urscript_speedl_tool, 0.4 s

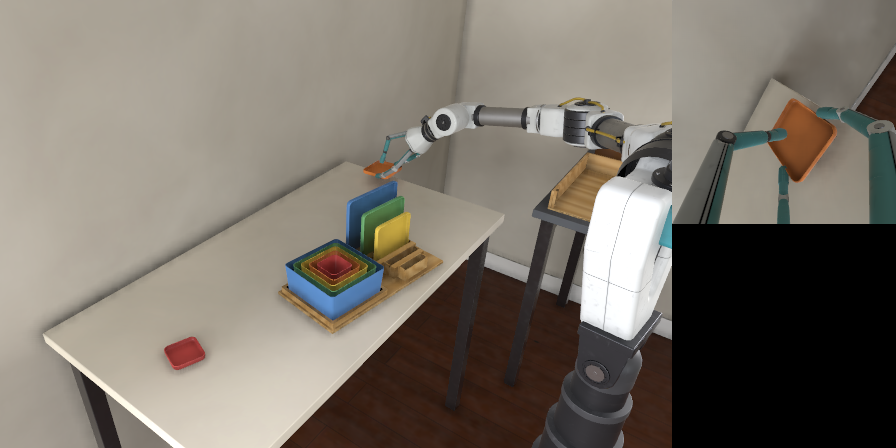R 154 769 1619, -58 67 47, 52 74 -42, 66, tips 0 -2 198, 51 28 199, -51 29 199. Base. Camera 844, 0 53 85, 100 -1 0

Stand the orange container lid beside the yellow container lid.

speedl(in_tool([-0.069, -0.099, -0.149, -0.04, -0.03, -0.72]), a=5)
rq_move(180)
set_thumb([0.000, 0.000, 0.000])
set_index([0.000, 0.000, 0.000])
set_middle([0.000, 0.000, 0.000])
set_base([0.000, 0.000, 0.000])
